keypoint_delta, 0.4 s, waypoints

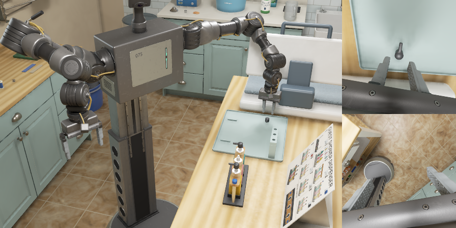R -314 822 1102, 0 100 0, -80 0 -60, 110. L 489 1159 1852, 0 100 0, -90 0 43, 37. Base. Camera 1230, -1 53 85, 100 3 0

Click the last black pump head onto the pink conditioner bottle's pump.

R500500499500501501500501501 L500550499499500501500500502 B500500500
